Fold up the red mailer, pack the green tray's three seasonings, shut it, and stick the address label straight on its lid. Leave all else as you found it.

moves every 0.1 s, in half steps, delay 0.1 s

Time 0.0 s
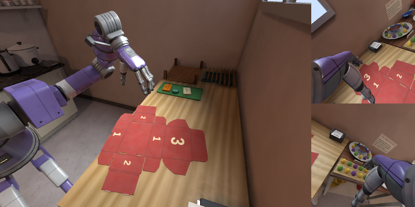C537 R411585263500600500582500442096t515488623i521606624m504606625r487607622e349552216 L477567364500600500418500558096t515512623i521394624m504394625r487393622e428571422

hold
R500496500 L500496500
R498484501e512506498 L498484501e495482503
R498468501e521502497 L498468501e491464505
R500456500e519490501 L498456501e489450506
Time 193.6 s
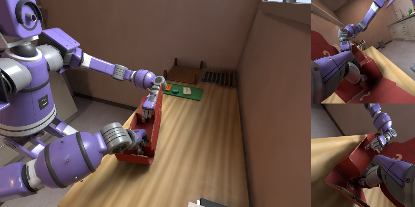C537 R481630341528596496516499599000t516540624i517552625m506545563r490543556e404581282 L480632391480592467527538589000t515459623i516447625m507455563r490457555e436596463

L490490515500488500500
L486488512500490504500
L483486511499492507500
L483486507
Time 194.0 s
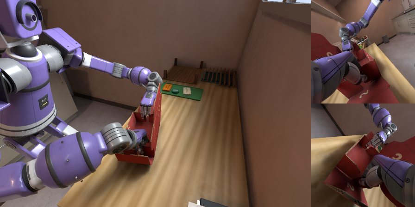C537 R481630341528596496516499599000t516540624i517552625m506545563r490543556e404581282 L478630394486594468520535592000t515459623i516447625m507455562r490457556e432596471

L486488503498498505500
L488490502499500507500t504479490i505523489
Lt501493497i502508497
L497498499t499500500i500499500
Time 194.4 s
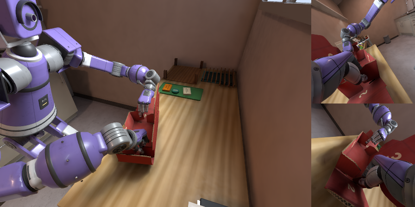C537 R481630341528596496516499599000t516540624i517552625m506545563r490543556e404581282 L475627395484593468517535592000t516459623i516447626m507455562r490457556e431595474

Lt499501500i500499500
L500500500t499502500i499499500
Lt500502500i500498500
Lt500506500i499494499m500500502r500501502
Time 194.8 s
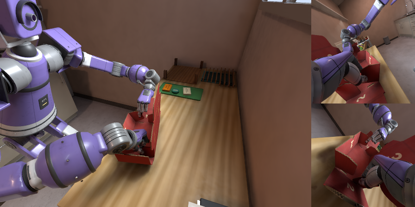C537 R481630341528596496516499599000t516540624i517552625m506545563r490543556e404581282 L474627395483593467517535592000t515461624i516444626m507455562r490457556e431595474

Lt500509500i499492499m500503504r500501505
Lt500507501m500501504r500503506
Lm500501507r500502506
Lm500500505r500501505
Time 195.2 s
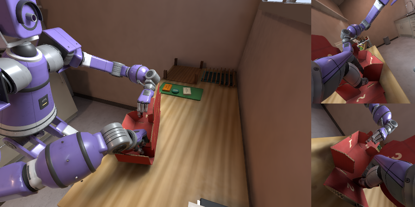C537 R481630341528596496516499599000t516540624i517552625m506545563r490543556e404581282 L474627395483593467517535592007t515469624i515437625m507457566r490459560e431595474

Lm500500503r500500504
Lm499500502
Lm499500502
hold
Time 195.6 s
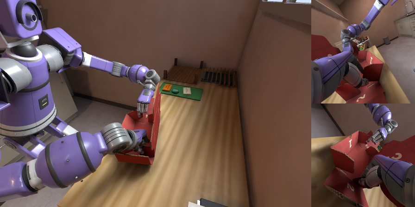C537 R481630341528596496516499599000t516540624i517552625m506545563r490543556e404581282 L474627395483593467517535592009t515470625i515436625m506457572r490460566e431595474

Lm500500502
Lm500500502
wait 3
L489506501
L482510501t500496500i500501501
L488508502t500494500i500503501
